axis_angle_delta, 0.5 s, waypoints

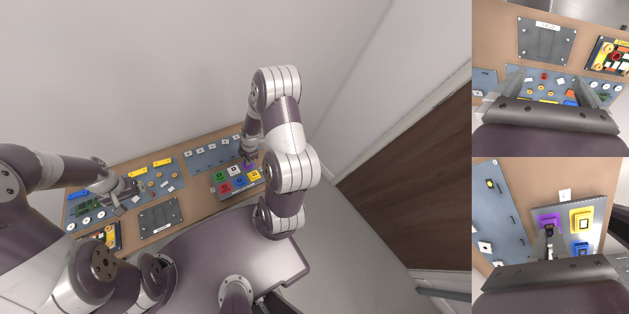R 359 -263 66, 1 0 -100, -100 0 -1, 14. L 333 219 164, 0 0 -100, 0 100 0, 94. Base. Camera 5 -31 743, 49 -24 -84, -43 -90 0

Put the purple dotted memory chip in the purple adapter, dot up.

right position: 0.1 -0.1 -0.8; rotation: 0.32 0.86 -0.40 0.2; gripper: 1.0
left position: 0.0 0.0 0.0
base: 0.0 0.0 0.0
